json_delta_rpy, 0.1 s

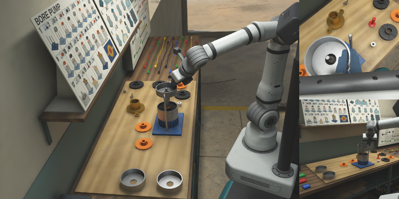R 410 198 200, 61 -21 -77, -32 -95 1, 5. Base. Camera -178 1279 871, 48 -71 -51, -86 -51 -9

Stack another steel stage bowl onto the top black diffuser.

{"arm": {"position": {"x": -0.4, "y": 0.2, "z": -17.3}, "grip": 0.00}}
